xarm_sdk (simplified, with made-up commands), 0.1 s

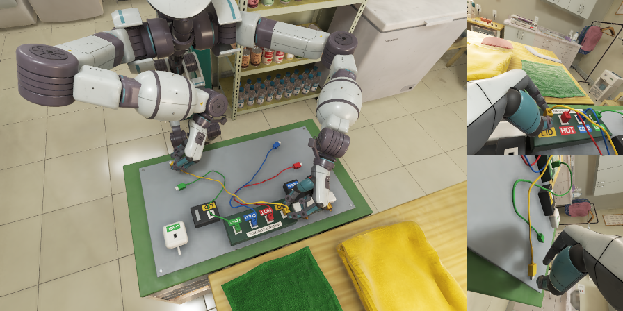R 584 -176 52, -19 -71 -68, 97 -26 0, 14, tips 21 34 153, 23 82 155, 9 54 93. L 901 122 75, 0 -75 -66, -100 0 0, 3, tips 22 -41 153, 25 -75 155, 9 -56 79. Base. Camera 1080 -190 840, -48 24 -85, 37 93 5
right.set_servo_cartesian([583.5, -175.9, 52.0, 179.9, 47.1, 75.1])
right.set_gripper_position(99)
right.move_thumb(21.0, 34.0, 153.1)
right.move_index(22.9, 82.2, 154.7)
right.move_middle(8.7, 54.4, 92.9)
left.set_servo_cartesian([901.5, 122.0, 74.7, 179.9, -48.8, -89.6])
left.set_gripper_position(25)
left.move_thumb(22.2, -41.4, 152.8)
left.move_index(24.5, -75.1, 154.7)
left.move_middle(8.9, -55.5, 78.6)
base.move(0.0, 0.0, 0.0)

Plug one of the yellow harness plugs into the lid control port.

right.set_servo_cartesian([584.5, -175.9, 51.9, 179.9, 47.1, 65.6])
right.set_gripper_position(98)
right.move_thumb(21.0, 34.1, 153.1)
right.move_index(22.5, 81.9, 154.7)
right.move_middle(8.4, 54.0, 92.7)
left.set_servo_cartesian([901.5, 122.0, 71.8, 179.9, -48.9, -89.6])
left.set_gripper_position(0)
left.move_thumb(24.5, -52.5, 149.8)
left.move_index(25.8, -65.0, 151.6)
left.move_middle(8.9, -55.3, 78.9)
